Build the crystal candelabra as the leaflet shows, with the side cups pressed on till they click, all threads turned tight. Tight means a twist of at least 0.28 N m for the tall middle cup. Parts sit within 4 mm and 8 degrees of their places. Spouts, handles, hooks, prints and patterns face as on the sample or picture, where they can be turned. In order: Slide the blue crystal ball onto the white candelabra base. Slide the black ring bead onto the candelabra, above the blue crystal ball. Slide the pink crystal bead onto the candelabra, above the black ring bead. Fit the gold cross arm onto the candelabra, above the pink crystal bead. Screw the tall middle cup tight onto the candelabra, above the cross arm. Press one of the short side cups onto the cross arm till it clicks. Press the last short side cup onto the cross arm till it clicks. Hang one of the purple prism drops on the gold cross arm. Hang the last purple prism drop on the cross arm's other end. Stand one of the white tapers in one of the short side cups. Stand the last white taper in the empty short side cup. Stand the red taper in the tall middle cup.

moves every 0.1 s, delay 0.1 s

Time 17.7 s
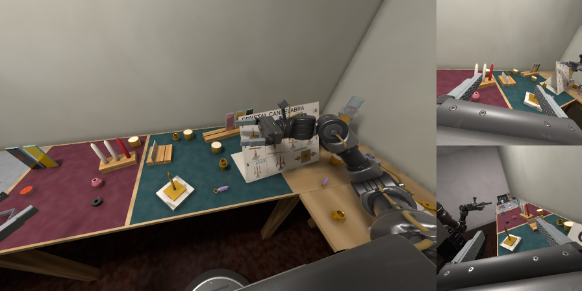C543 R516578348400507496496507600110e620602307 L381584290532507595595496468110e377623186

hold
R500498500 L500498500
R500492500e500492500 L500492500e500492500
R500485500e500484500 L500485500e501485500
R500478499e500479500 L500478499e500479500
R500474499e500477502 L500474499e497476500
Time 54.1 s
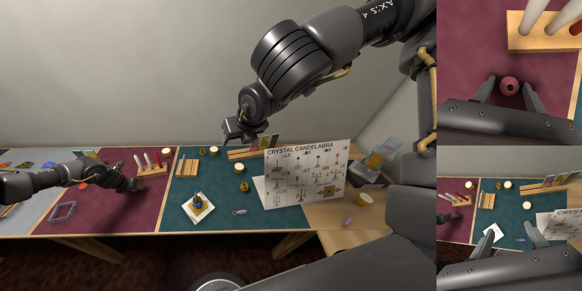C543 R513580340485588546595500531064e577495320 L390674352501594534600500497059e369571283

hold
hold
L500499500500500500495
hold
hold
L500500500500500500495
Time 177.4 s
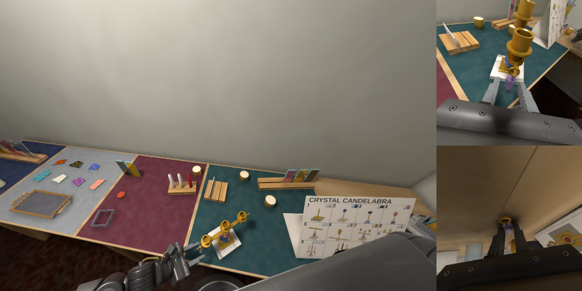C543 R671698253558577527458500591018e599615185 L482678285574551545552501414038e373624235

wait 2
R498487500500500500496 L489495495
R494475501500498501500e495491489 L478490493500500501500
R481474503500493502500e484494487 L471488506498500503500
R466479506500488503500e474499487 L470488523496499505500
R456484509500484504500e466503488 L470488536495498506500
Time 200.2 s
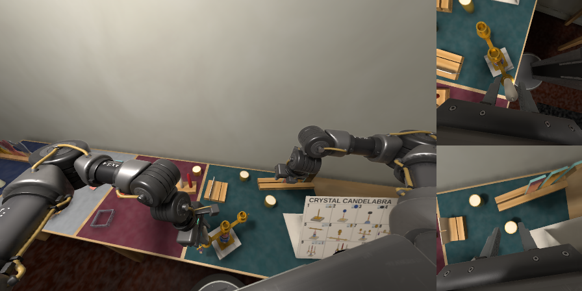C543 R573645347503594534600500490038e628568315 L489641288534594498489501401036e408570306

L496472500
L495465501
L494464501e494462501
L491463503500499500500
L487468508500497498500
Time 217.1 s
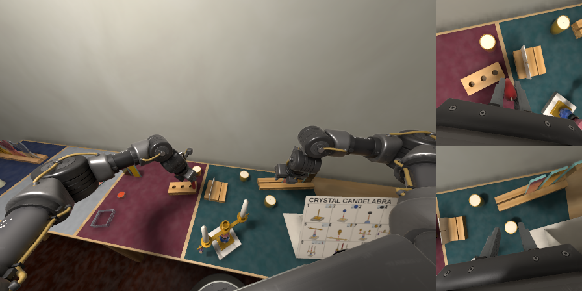C543 R573645347503594534600500490038e628568315 L472653350523594527576500435018e403578303

L530471458499514500500
L530471458500514500500e508476508
L530470458500514500500e512468510
L530471457499514500500e517465510
L531472457499513500500e520464510
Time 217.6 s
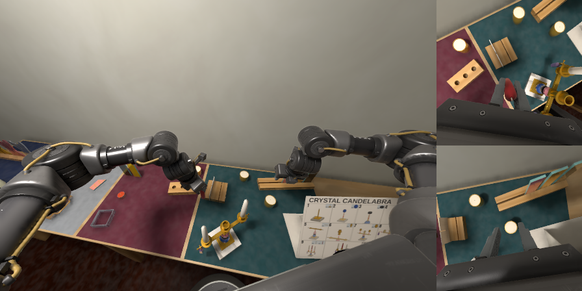C543 R573645347503594534600500490038e628569315 L487638328529593521557501418018e408566307

L532474456499513500500e526469509
Re500502500 L531477456499513501500e530469508
L531478458499512501500e535465506
L530483459499511501500
L523494468499508500500
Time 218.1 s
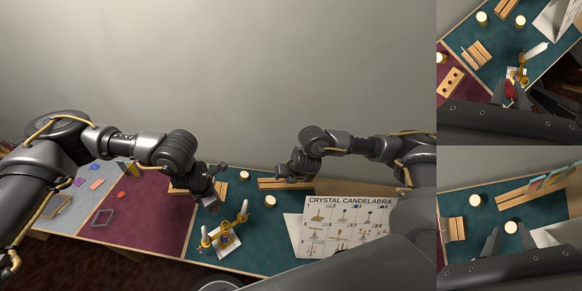C543 R573645347503594534600500490038e628569315 L503625305531594514538501407018e424548310

L515504479499505500500
L506505491
L501502497500501499500
hold
L500500500
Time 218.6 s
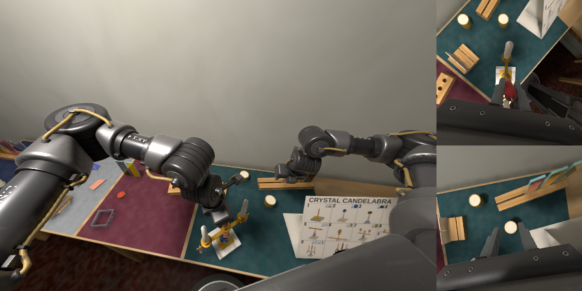C543 R573645347503594534600500490038e628569314 L507627300532594512533500406018e429550311

L501501500
L502506501500500501500
L502511501
L501509501
hold
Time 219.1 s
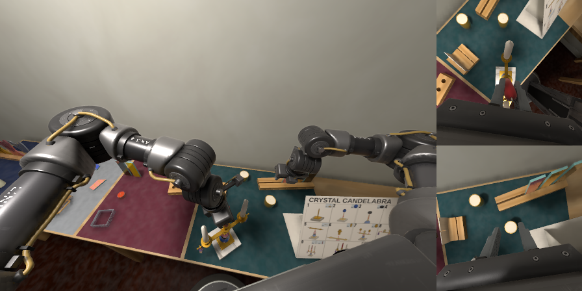C543 R573645347503594534600500490038e628569315 L508630300531594512533500406018e430552311

hold
hold
L500504500
L500509500
L500512500
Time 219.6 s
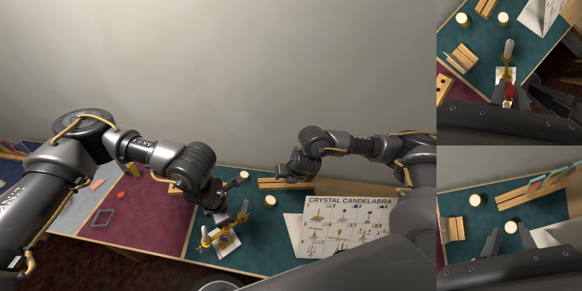C543 R573645347503594534600500490038e628569315 L508631300531594512533501406018e430554311

L500513500
L500513500
L501512500
L500510500
L500511500500500500500
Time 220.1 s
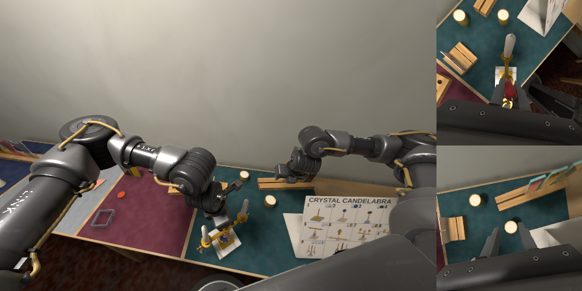C543 R573645348503594534600500490038e628569315 L508635301532594513534501406018e430557312

hold
L501511501
L501510501499500501518
L501507501
L501505501
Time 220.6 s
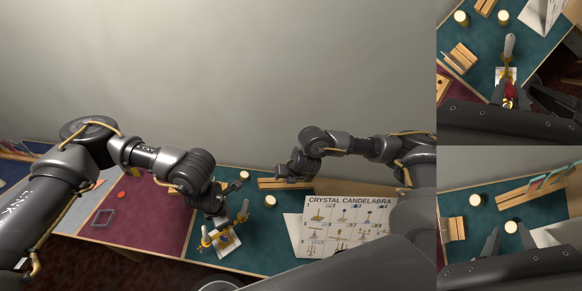C543 R573645348503594534600500490038e628569315 L508635300532594512534501406024e431557312

L501499501
hold
hold
hold
hold
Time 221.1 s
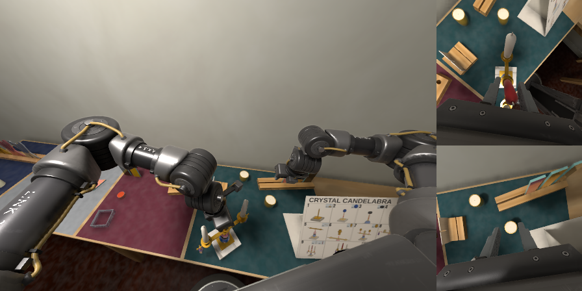C543 R573644348503594534600500490038e628569315 L508636300532594512534501406036e431557312

hold
L498487500
L496473498
L495465497
L495464497
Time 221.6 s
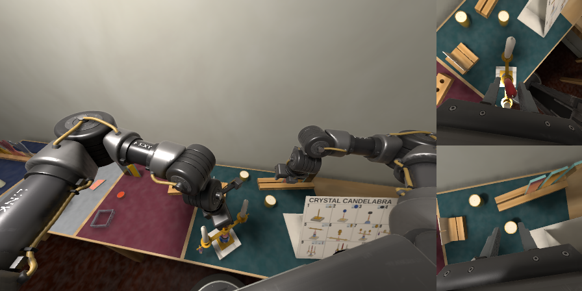C543 R573645347503594534600500490038e628569315 L507626299532594512534501406036e429549311

L495464498
L495464499
L495460499e492461492
L494458498e490450487
L494462497e490455486
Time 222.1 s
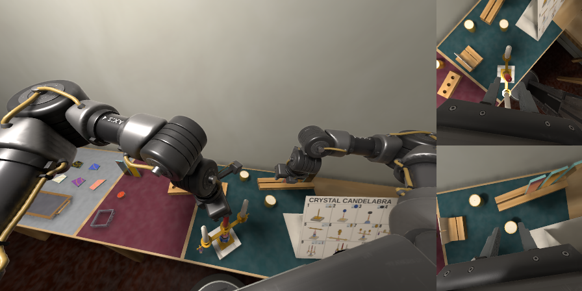C543 R573645347503594534600500490038e628569314 L504608299532594512534501406036e425529307

L496470496e492471490
L498483498e495486495
hold
hold
hold
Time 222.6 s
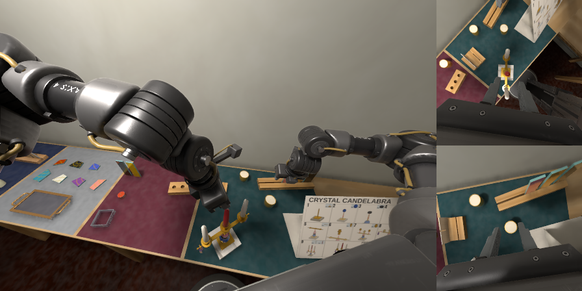C543 R573645347503594534600500490038e628569315 L503597298532594512534501406036e423521304

L500500500
hold
hold
hold
hold
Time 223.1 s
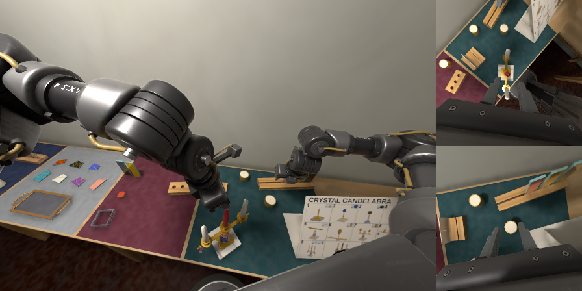C543 R573645347503594534600500490038e628569315 L503597298531594512534501406036e423521304

hold
hold
hold
hold
hold
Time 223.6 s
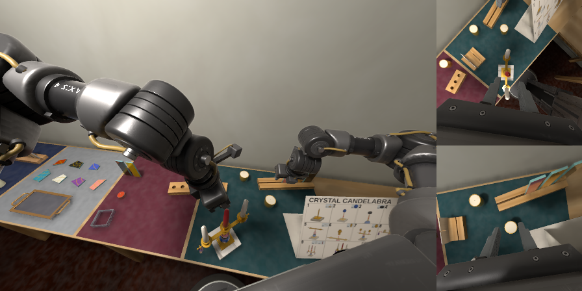C543 R573645347503594534600500490038e628569315 L503597298531594512534501406036e423521304

hold
hold
hold
hold
hold
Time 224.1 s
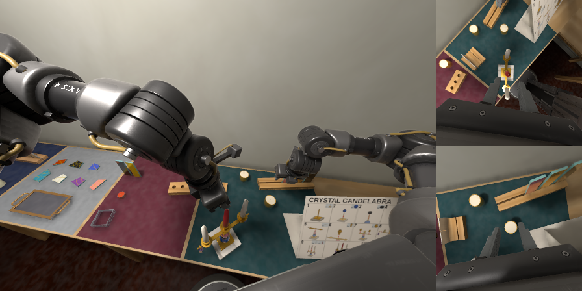C543 R573645347503594534600500490038e628569315 L503597298531594512534501406036e423521304

done
